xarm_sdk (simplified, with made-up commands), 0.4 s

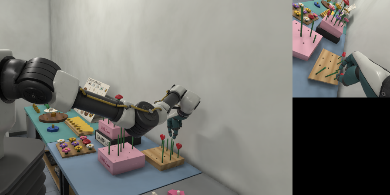R 476 -620 158, 0 0 -100, 93 36 0, 7, tips 15 31 124, 16 62 125, 6 44 74, -9 40 66, -22 39 60. Base. Camera -632 -452 587, 98 -3 -22, -2 -100 5
arm.set_servo_cartesian([476.2, -620.0, 157.5, 179.9, 0.1, 111.3])
arm.set_gripper_position(61)
arm.move_thumb(14.8, 31.3, 124.0)
arm.move_index(15.6, 62.3, 125.1)
arm.move_middle(6.4, 44.1, 73.6)
arm.move_ring(-9.5, 40.3, 66.0)
arm.move_little(-21.5, 39.0, 59.6)
base.move(0.0, 0.0, 0.0)

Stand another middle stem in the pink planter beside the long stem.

arm.set_servo_cartesian([476.5, -619.3, 139.0, 179.9, 0.1, 111.3])
arm.set_gripper_position(0)
arm.move_thumb(14.9, 37.0, 124.0)
arm.move_index(15.7, 56.3, 125.2)
arm.move_middle(6.4, 44.1, 73.3)
arm.move_ring(-9.5, 40.3, 66.1)
arm.move_little(-21.6, 39.2, 59.9)
